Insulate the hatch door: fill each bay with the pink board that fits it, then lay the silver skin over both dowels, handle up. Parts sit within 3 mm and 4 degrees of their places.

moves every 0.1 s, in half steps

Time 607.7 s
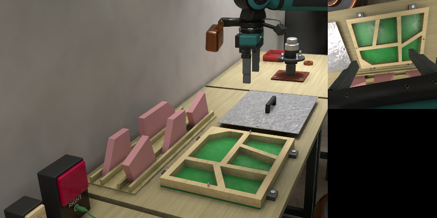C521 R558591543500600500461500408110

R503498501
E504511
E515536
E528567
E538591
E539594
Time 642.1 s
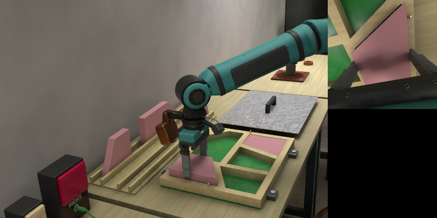C521 R514652522500600500453500412107

R503518501
hold
hold
hold
hold
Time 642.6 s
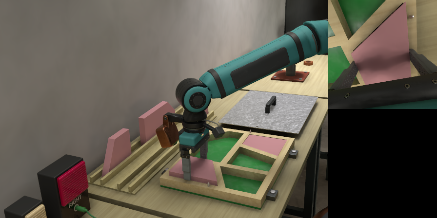C521 R514654522500600500453500412107

R503500501500500500510
hold
R503496501
R503482501
R503470501
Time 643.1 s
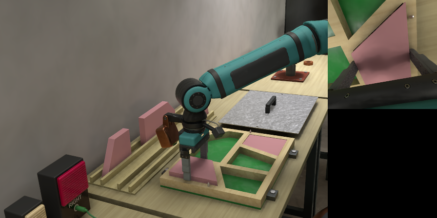C521 R514653522500600500453500412110

R503464501
R501466502
R494476506
R489486508
R489492508
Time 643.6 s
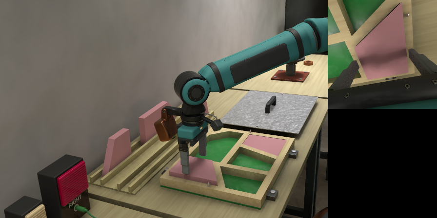C521 R513649523500600500453500412110

R494496506
hold
R501496502501500502466
hold
hold
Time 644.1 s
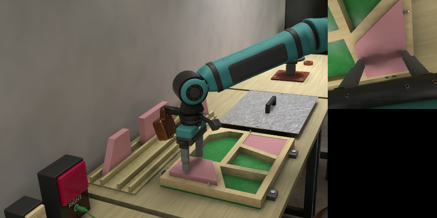C521 R512648523500600500453500412076

R503498501500500500500
hold
R503506501
R503512501
R503520501
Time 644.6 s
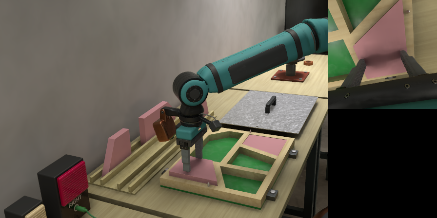C521 R512650523500600500453500412076

R503524501
R503526501
R503526501
R503526501
R503522501
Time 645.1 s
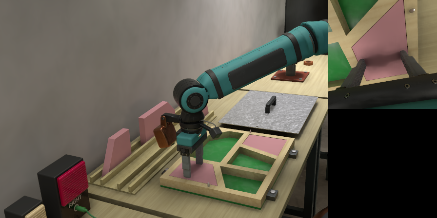C521 R512655523500600500453500412076

R503518501
R502518499
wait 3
R502490504
R502462512500504500496
R505438543500518500500
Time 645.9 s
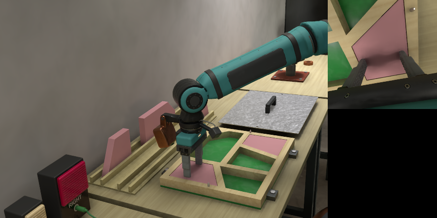C521 R512653524500600500452500412072

R510418578501536502495
R515422618501552502500
R517432645500564500495
R517440659500572500500
R517444666500576500495
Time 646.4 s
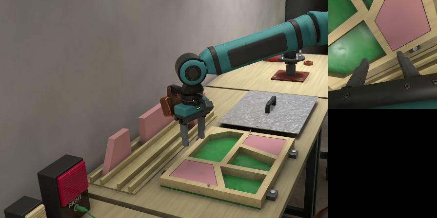C521 R514640547500600500424500435057

R517442668500576500500
R518444670500576500495
R517446670501576498500
R517450671503576499497
R517454668503576499500
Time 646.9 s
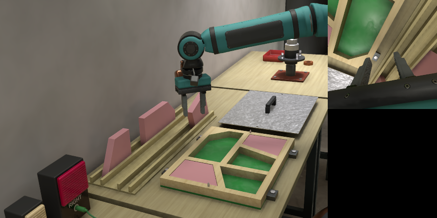C521 R517630579500600499402500480049

R517460669502576500500
R518470668502576500500
R516476667502574500497
R517484655502568500500
R516490637502562500500
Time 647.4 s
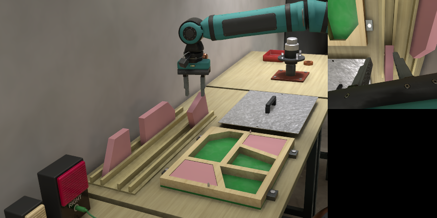C521 R520625611500600500404500529046

R513496606502548500500
R508498573502534499500
R505498542
hold
R501498506500504500500
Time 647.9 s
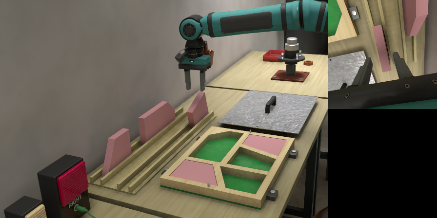C521 R521625623500600500411500546046

hold
hold
R503498501500500500500
R502500499
R502514499
R503534496
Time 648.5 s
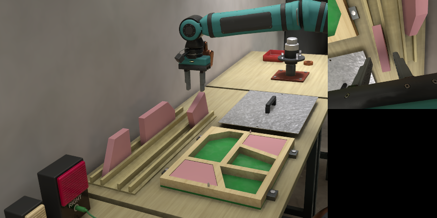C521 R521626623500600500412500547046

R503566496
R504588498500498500500
R502588499
R502572499
R502542499
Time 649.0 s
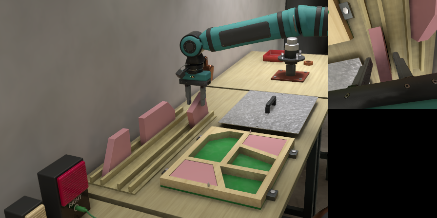C521 R521641623500600500411500546046

hold
hold
R502500499
R502498499500500500474
hold
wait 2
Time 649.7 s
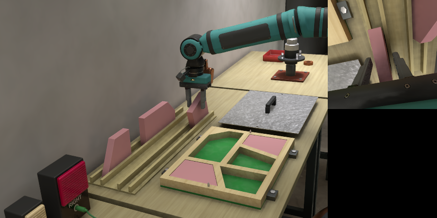C521 R521643623500600500411500546046

hold
hold
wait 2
R502482499500500500495
R502462499
R503428494500498500500
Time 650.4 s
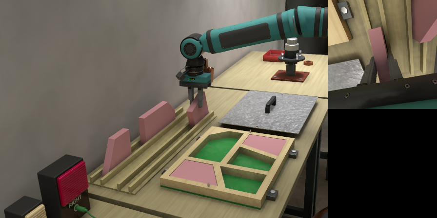C521 R521641623500600500411500546023

R510404484500492496500
R524414451499476485500
R541444417498460474500
R552478387497446466500
R561498374497440460500
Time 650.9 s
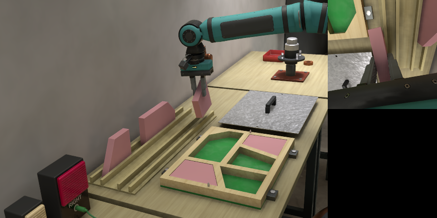C521 R526628613510599500405510531023

R563506370495436459500
R564510372497436460500
R562512373496436458500
R562510374497436460500
R561510375501436460500
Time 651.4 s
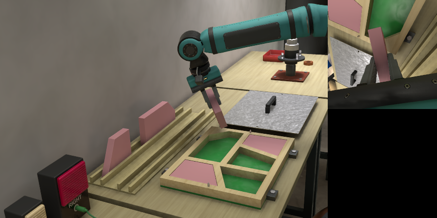C521 R537630588535593509407536490023

R560510376504436460500
R560510377510436461500
R557508379513436462500
R555508382517436464500
R552506383519436467500
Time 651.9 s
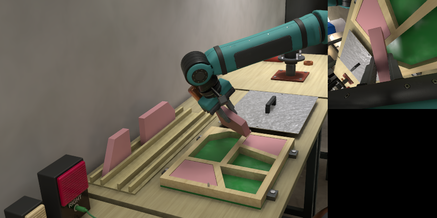C521 R548632565549581533431559457023

R551508384524436470500
R550506385528438473500
R547510389527440476500
R542514398526444478500
R532526424520458484500
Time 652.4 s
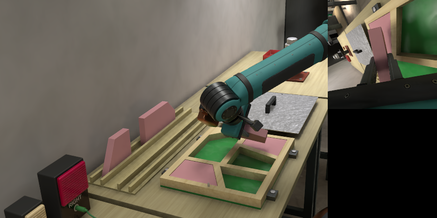C521 R557634542541564565465577447023

R520538451512474489500
R510534478
R505522493
R504508498500498500500
hold
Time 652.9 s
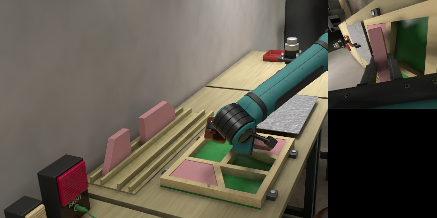C521 R559640536536558573475582448023

hold
hold
R501504502
R501510502
R501512502
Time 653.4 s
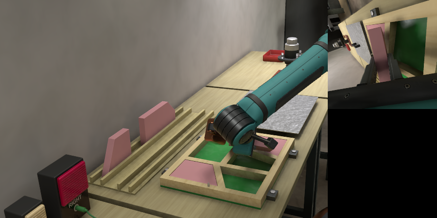C521 R559641536536558573475582448023

R503508501500502500540
R503504501500502500540
R503500501500500500540
R503498501500500500540
R503498501500500500540
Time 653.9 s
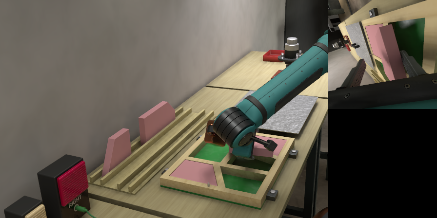C521 R559642536536558573475582448087

R503498501500500500534
hold
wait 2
R501496497
R498496492
R495500489496500502500
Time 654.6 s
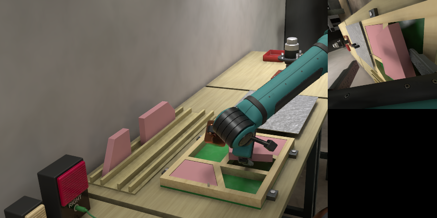C521 R559642536536558573475582448110

R495504489491500504500
R498508492481500511500
R501508497472502516500
R505508502463502520500
R506506508457500521500
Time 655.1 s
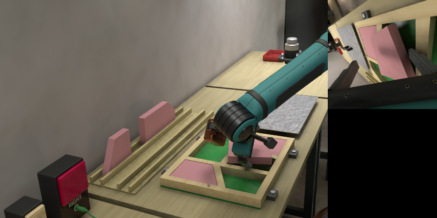C521 R558644534533568565470573439110

R505506511453496523500
R504508513452492524500
R503510514451488524500
R501510515451484523500
R499510518450482521500
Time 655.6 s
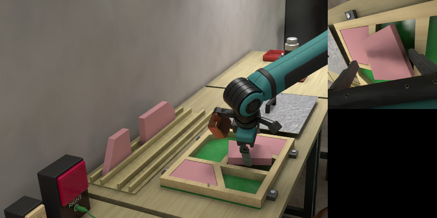C521 R559646536519589542465545418110

R500508520450480520500
R499510518450484520500
R501512515449488519500
R501514510455494517500
R502516508463496514500
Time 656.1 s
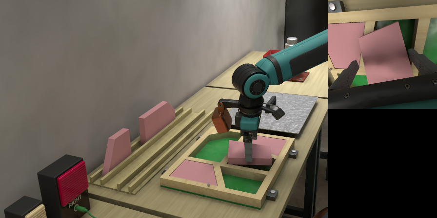C521 R558648539504599511470512405110

R501516502474498510500
R501516497
R501512496494500502500
R501506498498500501494
hold
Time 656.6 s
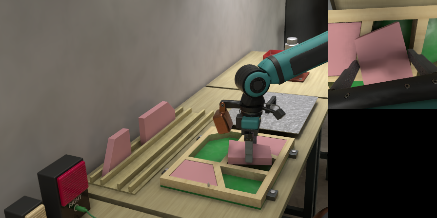C521 R558651539500600500471500404104

R502498499500500500494
R502498499
hold
R502498499500500500494
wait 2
R501492498500506500500
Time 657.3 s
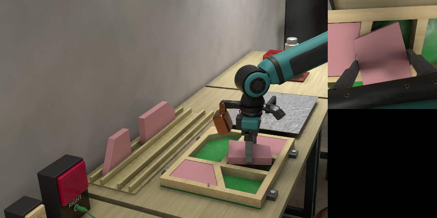C521 R558652539500600500471500404102

R502486493500512500500
R504484486500526500500
R508488479500536500500
R508494476500542500500
R507496475500540500500
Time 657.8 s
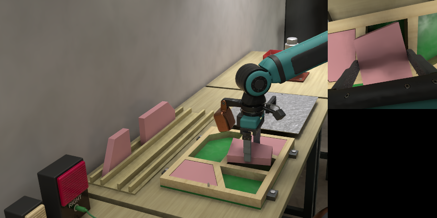C521 R559650537500600500455500411102

R506498481500532500500
R504498486500522500500
R504504491
R502510496500506500500
R502514499
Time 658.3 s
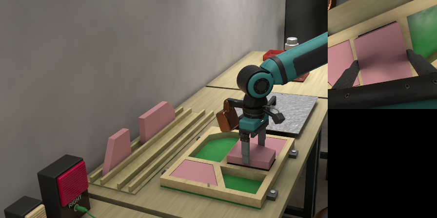C521 R559651534500600500442500418102

R503516500
R503514500
R503514500
hold
hold
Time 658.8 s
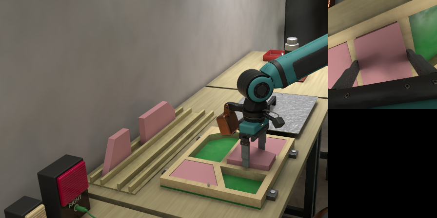C521 R559653534500600500442500419102

hold
hold
R503500500500500500510
hold
hold
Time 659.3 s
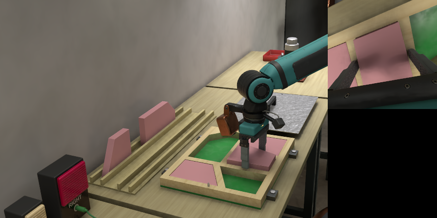C521 R559654534500600500442500419110

hold
R500496500
R500484500
R500472500
R503464500
R501466502
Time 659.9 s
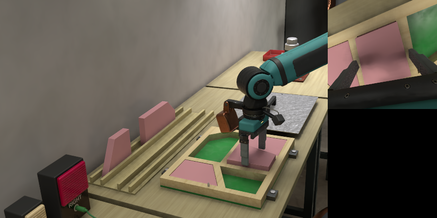C521 R559651534500600500442500419110

R495476506
R488486511
R488494511
hold
R498498504
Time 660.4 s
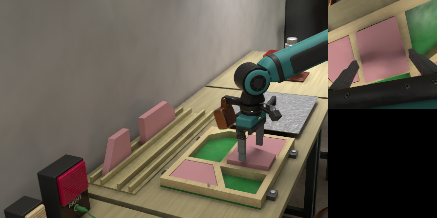C521 R557648535500600500442500419110

R501498502500500500466
hold
hold
hold
hold
R501506502
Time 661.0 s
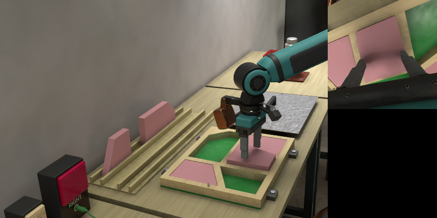C521 R557648535500600500442500419076

R501514502
R503520500
R502524499
R502524499
R502526499
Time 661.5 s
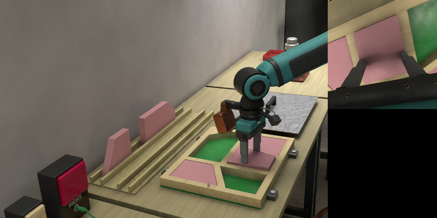C521 R557653535500600500442500419076

R503526500
R503524500
R503522500
R503520500
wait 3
R500490503500502500500
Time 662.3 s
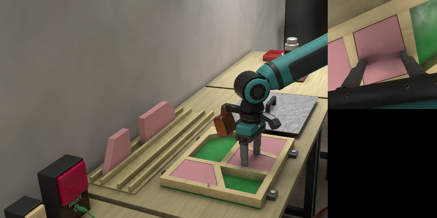C521 R557655535500600500442500419076

R493462507500504500496
R474438529500516500500
R450420554500530500495
R422422583500546500500
R400432602500558500495
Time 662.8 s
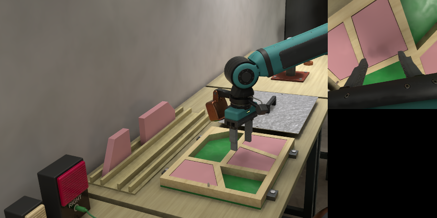C521 R549644543500600500429500429062

R388438614500564500500
R384440619501568501495
R383440622502568501500
R384442623502568501495
R383444622502568501500
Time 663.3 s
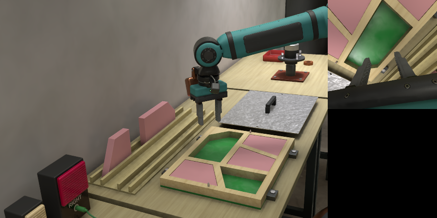C521 R526633566500600499406500467052

R381446622502570501497
R380452625502570501500
R378458624502570500500
R378466626500570500500
R380472622500570500497
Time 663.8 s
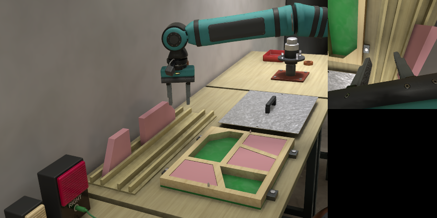C521 R503624589500600500401500513046

R389482615500566500500
R402488602502558500500
R424494579502544499500
R448498555501530502500
R470498532501518502500
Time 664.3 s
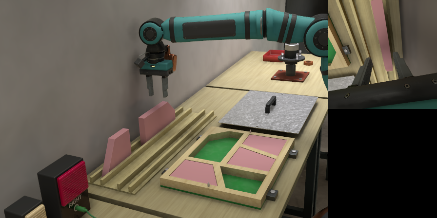C521 R486623606501600500410501545046

hold
hold
hold
hold
R502514499
R504534498
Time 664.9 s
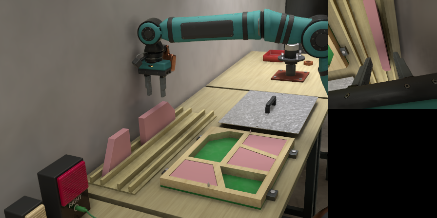C521 R485624608500600500412500547046

R504566498
R504588498
R504588498
R503572501
R503542501
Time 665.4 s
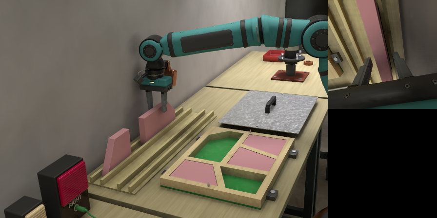C521 R485639607500600500412500547046

hold
hold
hold
R502498499500500500474
hold
